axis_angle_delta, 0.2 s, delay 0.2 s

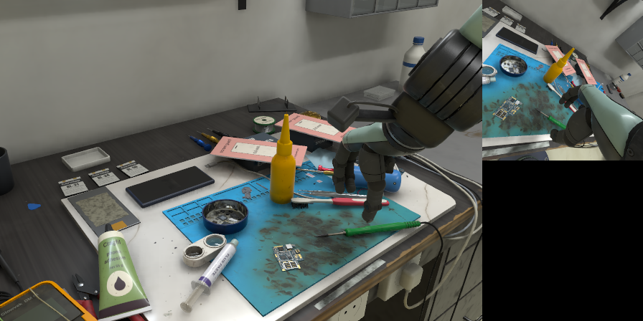R 280 155 836, 3 -1 -100, 92 -40 3, 54, tips 15 12 124, 24 82 125, 6 81 125, -10 40 66, -22 39 60. Camera -32 592 1159, 71 -53 -46, -60 -80 1

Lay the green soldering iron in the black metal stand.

position: -0.3 -3.3 -3.7; rotation: 0.02 0.14 -0.99 1.5; gripper: 5.5; thumb: 0.0 0.0 0.0; index: 0.0 0.0 0.0; middle: 0.0 0.0 0.0; ring: 0.0 0.0 0.0; little: 0.1 0.0 0.0
